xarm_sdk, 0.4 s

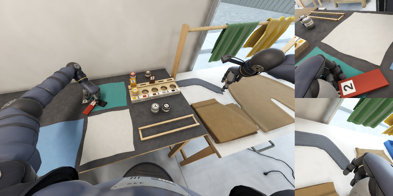R 560 -370 1033, 0 1 -100, 94 -35 0, 38, tips 15 10 124, 15 83 126, 6 44 74, -10 40 66, -22 39 60. L 487 393 886, -32 7 -95, 24 97 0, 28, tips 15 -17 124, 15 -76 126, 6 -44 74, -10 -40 66, -21 -39 60. Base. Head 5 50. Camera 127 7 1393, 64 6 -77, 9 -100 0
right.set_servo_cartesian([559.9, -369.5, 1033.0, -180.0, -0.5, 69.8])
right.set_gripper_position(339)
right.move_thumb(15.4, 10.2, 124.4)
right.move_index(14.8, 83.4, 125.6)
right.move_middle(6.4, 43.6, 74.2)
right.move_ring(-10.0, 39.9, 66.1)
right.move_little(-21.6, 39.0, 59.5)
left.set_servo_cartesian([487.3, 392.7, 885.8, -179.8, -18.9, 166.0])
left.set_gripper_position(249)
left.move_thumb(15.0, -17.1, 124.4)
left.move_index(15.4, -76.5, 125.7)
left.move_middle(6.0, -43.9, 74.1)
left.move_ring(-9.8, -40.3, 65.8)
left.move_little(-21.3, -38.9, 59.5)
base.move(0.0, 0.0, 0.0)
head.move(4.9, 49.9)

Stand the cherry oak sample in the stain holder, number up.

right.set_servo_cartesian([560.0, -369.7, 1032.9, -180.0, -0.5, 69.8])
right.set_gripper_position(338)
right.move_thumb(15.4, 10.4, 124.4)
right.move_middle(6.4, 43.6, 74.3)
right.move_ring(-10.0, 39.8, 66.2)
right.move_little(-21.6, 39.1, 59.6)
left.set_servo_cartesian([487.3, 392.7, 885.7, -179.8, -18.9, 166.0])
left.set_gripper_position(72)
left.move_thumb(15.1, -23.3, 124.4)
left.move_index(15.5, -67.5, 125.7)
left.move_middle(6.0, -43.9, 73.4)
left.move_ring(-9.8, -40.4, 65.2)
left.move_little(-20.7, -38.8, 59.3)
head.move(5.0, 49.9)
